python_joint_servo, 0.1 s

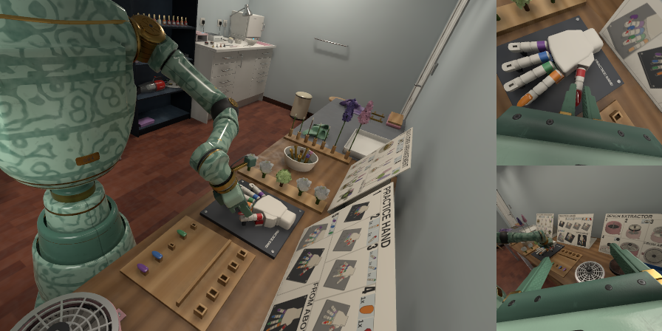R joints -37 54 60 130 -69 59 -65, 370 -356 361, 69 70 -20, 72 -70 5, 110. L joints 59 30 -72 95 72 -131 -22, 529 238 73, 34 48 -81, 81 -58 0, 13. Torso joints 343. Base. Camera 802 -255 572, -44 73 -53, 78 60 18
right.servo_j([-0.646, 0.934, 1.053, 2.267, -1.212, 1.038, -1.138])
right.gripper.move(0.110)
left.servo_j([1.028, 0.528, -1.254, 1.663, 1.261, -2.294, -0.390])
left.gripper.move(0.013)
torso.move(0.343)
base.move(0.000, 0.000, 0.000)

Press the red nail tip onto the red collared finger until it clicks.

left.servo_j([1.025, 0.529, -1.257, 1.660, 1.252, -2.283, -0.396])
left.gripper.move(0.000)
